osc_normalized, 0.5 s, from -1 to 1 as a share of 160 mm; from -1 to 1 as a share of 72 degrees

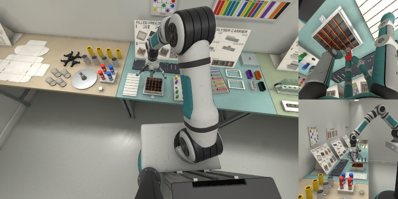R 596 135 122, 0 0 -100, 99 -17 0, 16, tips 0 -16 147, 106 -34 135, 10 13 147, -9 13 147, -102 -33 138. Base. Camera 6 185 855, 45 -2 -89, -5 -100 0

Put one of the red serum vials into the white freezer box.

[0.058, 0.148, -0.099, 0.000, 0.000, 0.000, 0.99, 0.000, 0.000, 0.000, 0.000, 0.000, 0.000, 0.000, 0.000, 0.000, 0.000, 0.000, 0.000, 0.000, 0.000, 0.000, 0.000, 0.000, 0.000]
